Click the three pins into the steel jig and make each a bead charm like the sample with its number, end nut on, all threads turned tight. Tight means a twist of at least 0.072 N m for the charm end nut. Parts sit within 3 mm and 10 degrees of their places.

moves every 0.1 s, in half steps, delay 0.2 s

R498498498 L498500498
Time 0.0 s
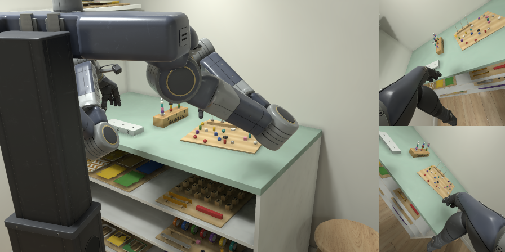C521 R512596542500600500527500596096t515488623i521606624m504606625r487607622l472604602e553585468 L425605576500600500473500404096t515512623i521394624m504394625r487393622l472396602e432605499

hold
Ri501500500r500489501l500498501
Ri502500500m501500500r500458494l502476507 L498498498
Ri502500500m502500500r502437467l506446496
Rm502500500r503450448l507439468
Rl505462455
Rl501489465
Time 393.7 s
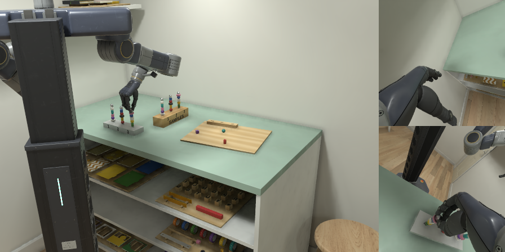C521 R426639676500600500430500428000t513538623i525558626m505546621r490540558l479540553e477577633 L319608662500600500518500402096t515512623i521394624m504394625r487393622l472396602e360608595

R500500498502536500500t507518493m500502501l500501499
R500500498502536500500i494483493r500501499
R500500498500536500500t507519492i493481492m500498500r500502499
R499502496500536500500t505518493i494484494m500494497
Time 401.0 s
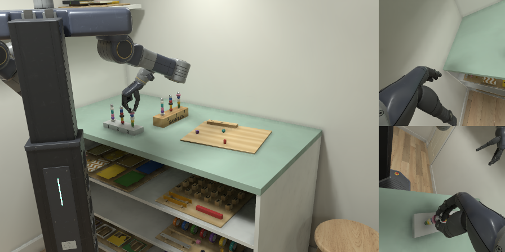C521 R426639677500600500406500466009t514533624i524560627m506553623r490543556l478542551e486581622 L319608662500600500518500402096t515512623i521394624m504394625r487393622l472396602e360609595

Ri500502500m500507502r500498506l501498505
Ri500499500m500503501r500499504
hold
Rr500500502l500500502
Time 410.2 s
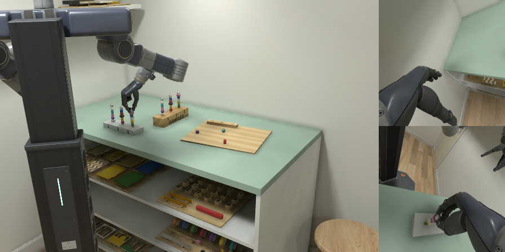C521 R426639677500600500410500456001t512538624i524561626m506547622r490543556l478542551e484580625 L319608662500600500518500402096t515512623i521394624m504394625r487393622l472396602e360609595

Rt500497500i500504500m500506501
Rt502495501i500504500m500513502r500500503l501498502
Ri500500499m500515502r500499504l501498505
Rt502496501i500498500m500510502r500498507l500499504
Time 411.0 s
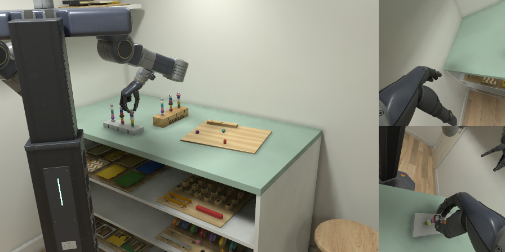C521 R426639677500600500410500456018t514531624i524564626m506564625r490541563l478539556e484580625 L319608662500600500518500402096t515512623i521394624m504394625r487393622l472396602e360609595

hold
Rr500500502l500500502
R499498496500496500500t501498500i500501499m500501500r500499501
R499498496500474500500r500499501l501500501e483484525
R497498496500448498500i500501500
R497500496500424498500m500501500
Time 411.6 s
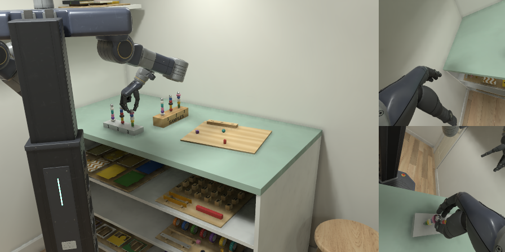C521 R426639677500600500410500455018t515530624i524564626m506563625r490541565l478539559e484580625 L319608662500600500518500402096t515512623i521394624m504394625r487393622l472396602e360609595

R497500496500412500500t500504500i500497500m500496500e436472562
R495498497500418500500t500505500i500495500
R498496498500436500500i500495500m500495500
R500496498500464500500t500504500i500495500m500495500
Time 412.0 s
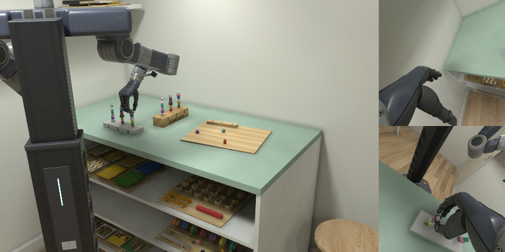C521 R426640676500600500446500416019t515530624i524564625m506564625r490540566l479539559e474575636 L319608662500600500518500402096t515512623i521394624m504394625r487393622l472396602e360608595

R499498496t500504500i500494500m500495500
Rt499500500i500499500m500495500
Rt500499500m500495500
Rt500503499i499497499m500500499
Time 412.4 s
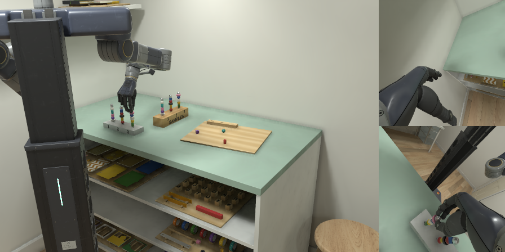C521 R426639676500600500474500404009t515534625i524559626m506557625r490540566l479539559e468573641 L319608662500600500518500402096t515512623i521394624m504394625r487393622l472396602e360608595

Rt501512497i499492498m500498498r500500499l500500499
Rt502517495i498491497m500496497r500500497l500500497
Rt501513497i498493498m500496499
Rt502513496i498491497m500495498r500500497l501501497
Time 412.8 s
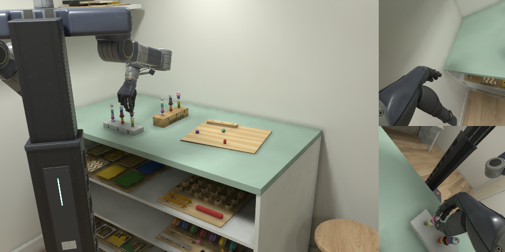C521 R426639676500600500473500404008t515534625i524558626m506555625r490540566l479539559e468573641 L319608662500600500518500402096t515512623i521394624m504394625r487393622l472396602e360608595

R500498498500508500500t503515495i498490497m499495498r500500497l501501498
R500500498500524500500t503516494i498489496m499494497l501501498
R500500498502534500500t503516494r500500497l500500498
R500498498502536500500i497488496m500496498l500500498e524504484
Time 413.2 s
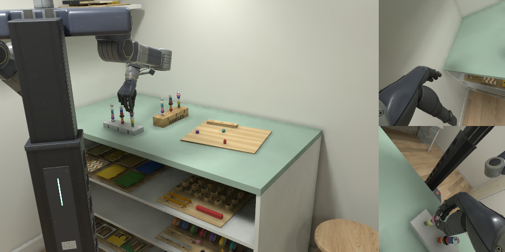C521 R426639677500600500471500404005t514536624i525558626m506554625r490540562l479540555e468573641 L319608662500600500518500402096t515512623i521394624m504394625r487393622l472396602e360608595

R500498498500536500500t504516494i497487495r500501497l500500498
R500498498500536500500m500498499l500501498
R500500498500536500500i496487495r500501498
R499498496500536500500r500501498l500501499
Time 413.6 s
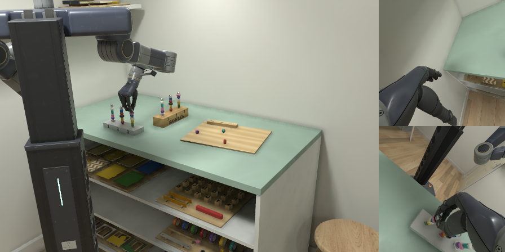C521 R426639677500600500447501415003t513537624i525558626m506552624r490540559l479540553e473575637 L319608662500600500518500402096t515512623i521394624m504394625r487393622l472396602e360608595

R499498496502536500500e525508478
R498498498502536500500
R500498498500536502500t507516495i497486495r499502499
R500498498500536502500
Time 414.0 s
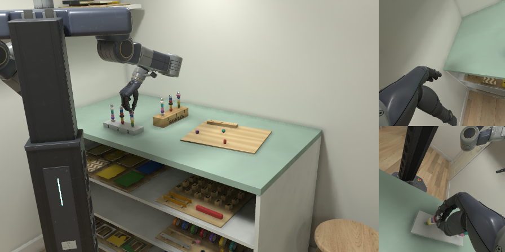C521 R426639677501600500425501433003t513538624i524558626m506552624r490542556l478542551e479577631 L319608662500600500518500402096t515512623i521394624m504394625r487393622l472396602e360608595

R500498498500526500500
R497498496
Rt507516494i496485494
R498498498502500500500
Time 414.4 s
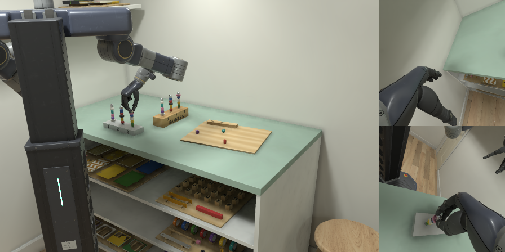C521 R426639677500600500411500454002t513538624i525558626m506552624r490543556l478542551e484580626 L319608662500600500518500402096t515512623i521394624m504394625r487393622l472396602e360608595

Ri496484494m500497499
Rt507518493i496484493
Rt504511496i497490496m500498499
Rt501502500i499498500m500500499
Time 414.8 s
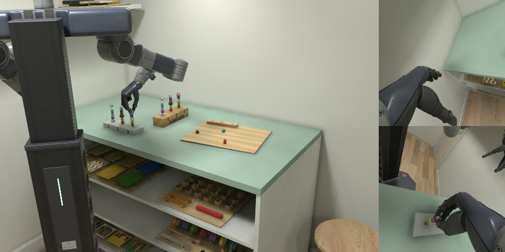C521 R426639677500600500411500455002t513538624i525558626m506552624r490543556l478542551e484580625 L319608662500600500518500402096t515512623i521394624m504394625r487393622l472396602e360608595

Rt500499500i500501500m500502500
Rt500498500i500502500m500503500
Rt500497499i499503499m500504500
Rt501494500i500505500m500507501r500499501l500499501
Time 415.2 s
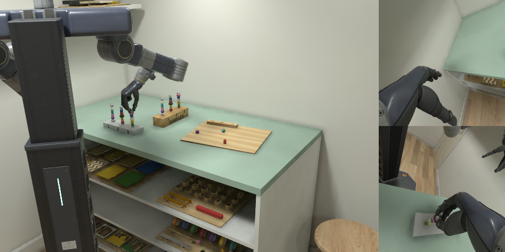C521 R426639677500600501411500455005t513536624i526560627m506553624r490543556l478542551e484580625 L319608662500600500518500402096t515512623i521394624m504394625r487393622l472396602e360608595

Ri499504499m500509501r500499502l500500503
Rt501497500i499501499m501506501r500498506l501498505
Rt501499500r500499504l500499503
Rr500499507l501498504
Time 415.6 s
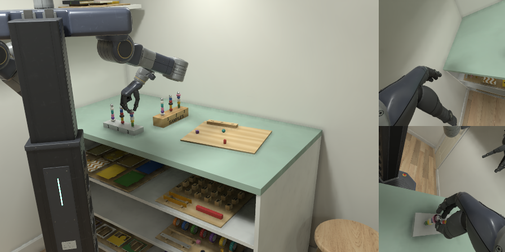C521 R426639677500600501411500455017t514531624i525565626m506562624r490542557l478541553e484580625 L319608662500600500518500402096t515512623i521394624m504394625r487393622l472396602e360609595

Rr500499505
Rr500499503l501499503
Rr500500502
hold
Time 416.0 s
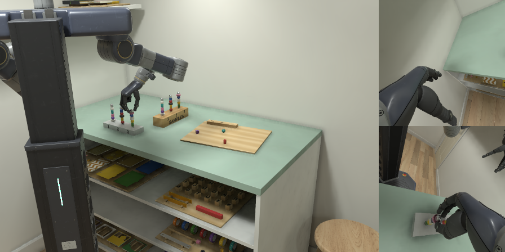C521 R426639677500600501411500455018t515530624i524564625m507563625r490540565l479539558e484580625 L319608662500600500518500402096t515512623i521394624m504394625r487393622l472396602e360609595

Ri500499500l500500501
R499498496500490500500t500499500i500501500m500502500
R499498496500466500500e478484532
R498498498500442500500
R496498499500422498500
R496498499500416498500t501504500i500496500m500496500e438468558
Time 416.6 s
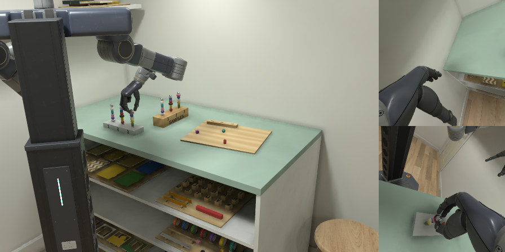C521 R426639676500600501414500449019t515530624i524564625m507564625r490540566l479539560e482579628 L319608662500600500518500402096t515512623i521394624m504394625r487393622l472396602e360609595

R497498496500424500500
R499498496500444500500t500504500i500496500m500496500
R499498496500472498500t500503500i500495500m500496500
Rt500503500m500496500
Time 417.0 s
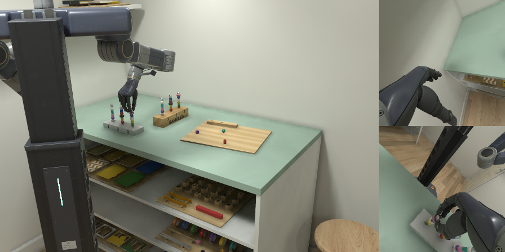C521 R426639677500600501462500407015t515532624i524562625m507562625r490540566l479539560e470573639 L319608662500600500518500402096t515512623i521394624m504394625r487393622l472396602e360608595

Rt500503500i499495500m500496500
Rt500499500i499500500m500496500
Rt501506498i499497499m500498499r500500499
Rt502515495i499493497m499495497r500500497l501501498
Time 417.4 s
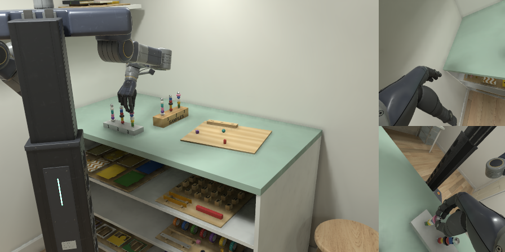C521 R426639676500600500474500403009t515534624i524558626m507558625r490540566l479539560e468572641 L319608662500600500518500402096t515512623i521394624m504394625r487393622l472396602e360609595

Rt502519494i498491497m499494497
Rt502515495i498492497m499495498r500500497l501500497
Rt502514495i498491497r500500497l501500497
R499498496500510500500
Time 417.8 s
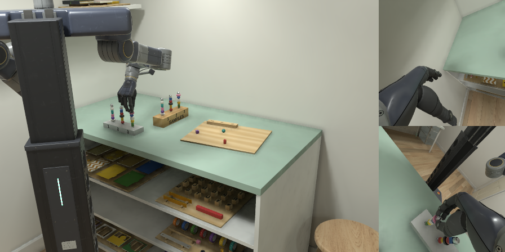C521 R426639677501600500474500403006t515536624i524558625m506556624r490541564l479539558e468572641 L319608662500600500518500402096t515512623i521394624m504394625r487393622l472396602e360609595

R500498498500524502500r500500497l500500498
R500498498500534502500i498490496l500500498
R499498496500536500500t502514495m500495497r500501497l500500498
R498498498500536500500e520506485
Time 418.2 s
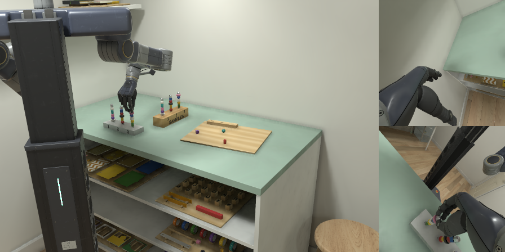C521 R426639677500600500466500406005t514537623i524558626m505556624r490540561l479539555e469573640 L319608662500600500518500402096t515512623i521394624m504394625r487393622l472396602e360609595

R498498498500536500500t504515495m500494497r500501497l500501498
R500498498500536500500
R499498496500536500500t506516495i498490497m500493497r500501498
R499498496500536500500l500501499e525508476
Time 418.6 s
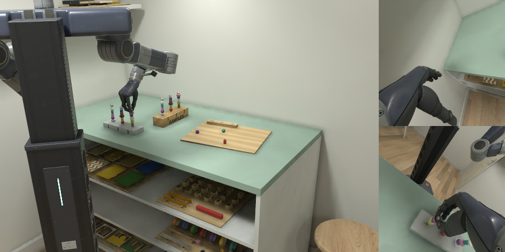C521 R426639677500600500441500419005t512537623i524557625m505556624r490541558l479540553e475575636 L319608662500600500518500402096t515512623i521394624m504394625r487393622l472396602e360608595

R500498498500536500500t507518493i497489496m500491496r499501499
R500498498502536500500t508519493i496488495r499501499l500501499
R497498496502536500500t509520493i496486495m500490496
R497498496500526500500i496485494m500491496
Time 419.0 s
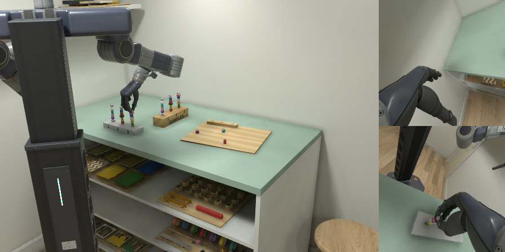C521 R426639677500600500421500439003t511538623i525557626m505556624r490542556l478541551e480578630 L319608662500600500518500402096t515512623i521394624m504394625r487393622l472396602e360609595

R499498496500512500500t509517494i497487495m500493497
Rt509519492i496486494m500492496
Rt510520492
Rt510519492
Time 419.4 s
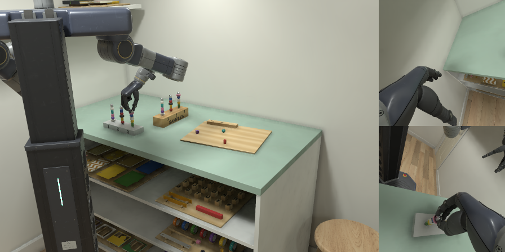C521 R426639677500600500411500455003t511538624i525557626m506555625r490543555l478542551e484580625 L319608662500600500518500402096t515512623i521394624m504394625r487393622l472396602e360608595

Rt505509497i498493498m500496498
Rt500499500i501500500m500501500
R498498498t500498500i500501500m500502500
Rt500498500i500503500m500503500
Rt501497500i500504500m500504500
Rt502495500i500505499m500506500r500499502l500499502
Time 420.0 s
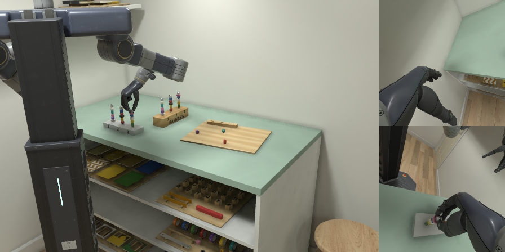C521 R426639677500600500411500455006t511536624i525558626m506556625r490543555l478542551e484580625 L319608662500600500518500402096t515512623i521394624m504394625r487393622l472396602e360608595

Rt503496500i499503499r500499503l500499503
Rt503498501m500503501r500498507l501498506
Ri499500500r500500505l501500504
Rr500500503l500500502
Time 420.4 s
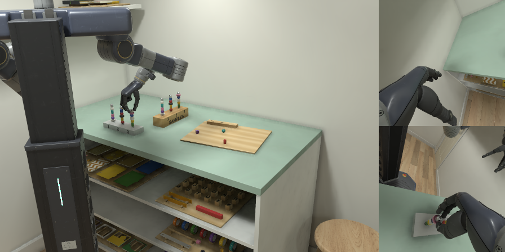C521 R426639677500600500411500455016t513531624i525563625m506562625r490542557l478541552e484580625 L319608662500600500518500402096t515512623i521394624m504394625r487393622l472396602e360609595

Rt501500500r500500502l500500502
Rr500500502
Rr500500502
Rr500500502l501500501
Rl501500501
R499498496
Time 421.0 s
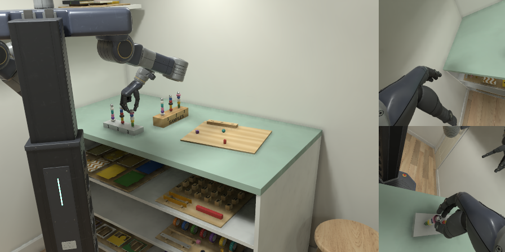C521 R426639677500600500411500455017t515531624i524563625m506563626r490541564l478540558e484580625 L319608662500600500518500402096t515512623i521394624m504394625r487393622l472396602e360608595

R501498496t500501500m501499500r500499501l500499501
Rt500505500i500496500m501495500
R499500496m500495500
Rt500505500i500495500m500494500
Rt500500499i500495500m500499500
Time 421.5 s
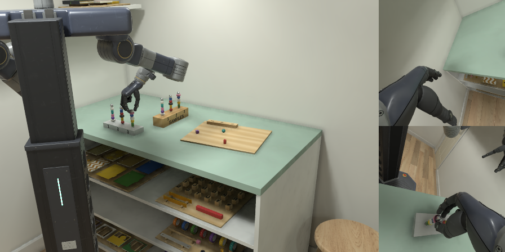C521 R426639676500600500411500455015t515532624i524563625m507562626r490540566l478539559e484580625 L319608662500600500518500402096t515512623i521394624m504394625r487393622l472396602e360608595

Rt500500499i500495500m500500499
R500500498
Rt501506499i499499499m500496499
Rt501511498i499498499m500494499r500500497l501501498
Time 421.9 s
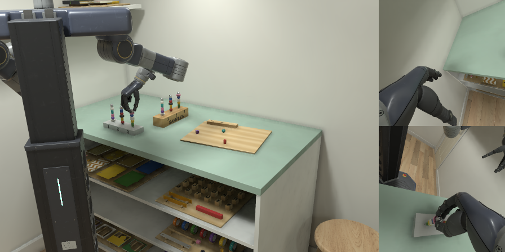C521 R426639676500600500411500455010t515533624i524557626m507559626r490540566l478539559e484580625 L319608662500600500518500402096t515512623i521394624m504394625r487393622l472396602e360608595

Rt501507499i499500499m500495499
Rt501508498i499498499r500500497l501500497
Rt501508498i499497499m499494498r500500497l500500498
Rt501509498l500500498
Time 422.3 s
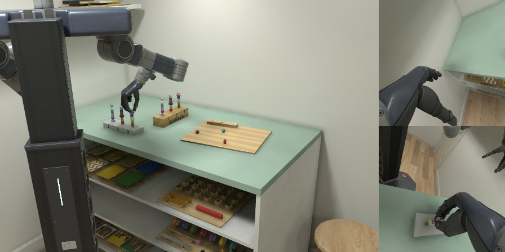C521 R426639676500600500411500455009t515534625i524557625m507559626r490540563l479539557e484580625 L319608662500600500518500402096t515512623i521394624m504394625r487393622l472396602e360608595

Rt501509497m499494497r500500497l501501498
Rt501510497i499496499m500493497r500501497l501501498
Rt501511496i499496498l500501498
Ri499495498r500501497l500500498
R497500496l500500498
Rt501505499i500498500m500497499r500500499l500500499
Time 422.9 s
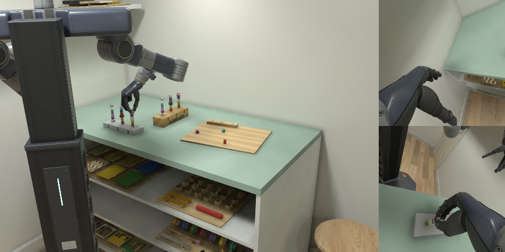C521 R426639676500600500411500455007t515535624i523557625m506558625r490541559l479541553e484580625 L319608662500600500518500402096t515512623i521394624m504394625r487393622l472396602e360608595

Rt500500501i500500501m500501500r500500502l500500501
R498500498t500499500i500502500m500502500r500500502
Rt500498500i500503500m500503500
Rt500497499i500504499m500504500
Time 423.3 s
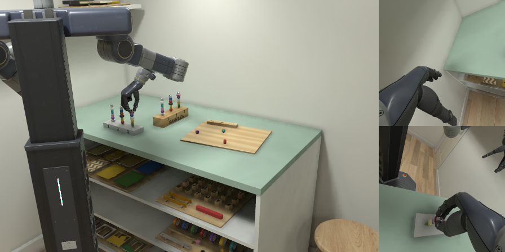C521 R426639676500600500411500455009t514534625i524558626m507558625r490541558l478540553e484580625 L319608662500600500518500402096t515512623i521394624m504394625r487393622l472396602e360608595

Rt500495500i500506500m500507501r500500502l500500502
Rt500496500m500506500r500499504
Rm500503500r500499504
Rt501500500r500500504l500500502
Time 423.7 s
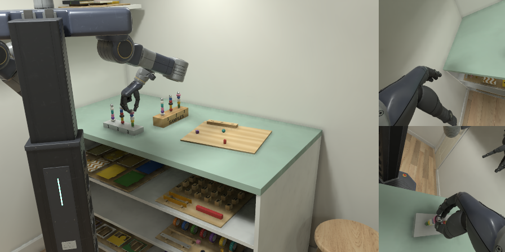C521 R426640676500600500411500455019t514530624i524563625m506564626r490541560l478540554e484580625 L319608662500600500518500402096t515512623i521394624m504394625r487393622l472396602e360609595

Rm500499500r500500502
Rr500500502
Rl500500502
Rr500500501
Rl501499502
hold
R498498498500484500500e490486518
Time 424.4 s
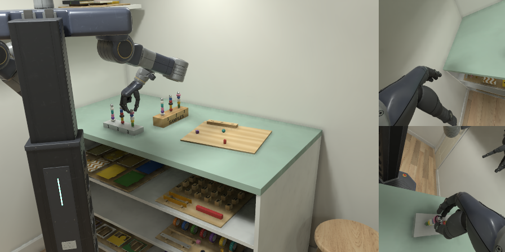C521 R426639676500600500411500455021t515529624i524565626m506565625r490540566l478540558e484580625 L319608662500600500518500402096t515512623i521394624m504394625r487393622l472396602e360608595

R498498498500458500500
R498498500500434500500
R498498500500416500500t500501500i500499500m500499500
R496498501500416500500t500505500i500494500m500495500e436474556
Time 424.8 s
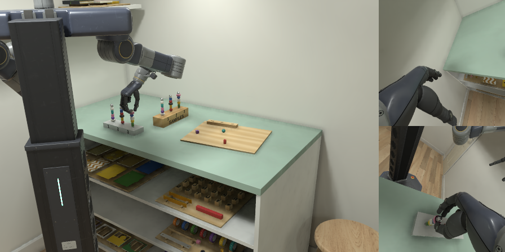C521 R426639676500600500423500436021t515529624i524565626m506565625r490540566l479539559e481578629 L319608662500600500518500402096t515512623i521394624m504394625r487393622l472396602e360609595

R496498499500428500500
R499498496500454498500t500505500i500494500m500495500
R499496496500482498500t500505500i500494500m500495500
R500498498500496500500t500501500i500499500m500495500
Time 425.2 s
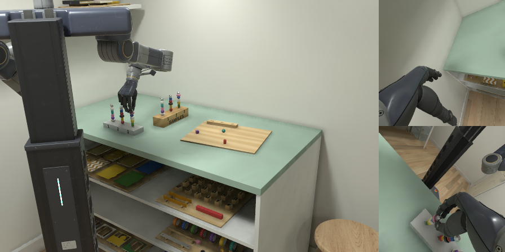C521 R426639677500600500470500405012t515533624i524560626m506560625r490540566l479539559e469573640 L319608662500600500518500402096t515512623i521394624m504394625r487393622l472396602e360609595

Rm500495500
Rt500507498i499494498m500498499
Rt501516495i498490497m499496497r500501498l500500498
Rr500500497
Rt502517494i498491497m499494497l501500497
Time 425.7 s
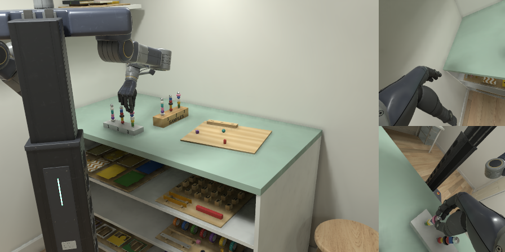C521 R426639677500600500474500403009t515533625i524558626m507556626r490540566l479539559e467573641 L319608662500600500518500402096t515512623i521394624m504394625r487393622l472396602e360609595

Rt503518494i498490496r500500497
R499498496502506500500m500494497r500500497l501501498
R499498496502518500500i497489496m500494497r500500497l500500498
R500498498500522500500t503518493i497489496r500500497l500500498e509502495
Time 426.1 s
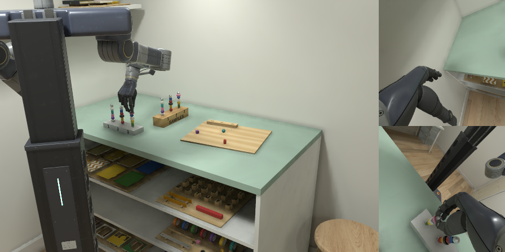C521 R426639677500600500474500403005t514536624i524557626m505556625r490540562l479539556e467573641 L319608662500600500518500402096t515512623i521394624m504394625r487393622l472396602e360609595

R500498498500514500500m500493497l500500498
Rr500501497l500501498
Rt504516494m500494497l500501498
hold
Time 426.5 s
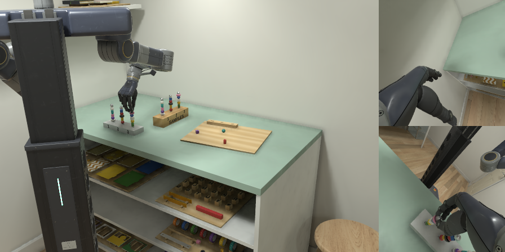C521 R426639677500600500462500407005t514537624i524558626m506556625r491540559l479540554e470573640 L319608662500600500518500402096t515512623i521394624m504394625r487393622l472396602e360608595

R498498498502504500500r499501499l500501499
R498498498502516500500
R500498498500522500500
R500498498500514500500t505516495m500495498r500502499
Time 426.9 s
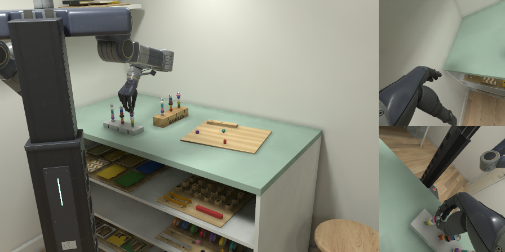C521 R426639677500600500461500408005t514536624i524557626m506555625r490541557l479541552e470573639 L319608662500600500518500402096t515512623i521394624m504394625r487393622l472396602e360609595

hold
hold
R500498498500514500500
R500498498500526500500
